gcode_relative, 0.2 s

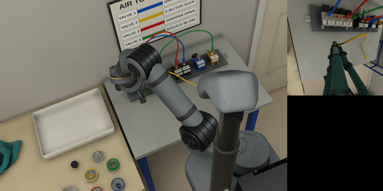R 584 188 137, 30 -31 -90, 67 -61 43, 15. Base. Camera -339 367 1403, 57 -11 -81, -35 -93 -13

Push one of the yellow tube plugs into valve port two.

G91 G1 X17.7 Y-7.4 Z0.4 A-3.9 B-5.0 C5.4 S6.1
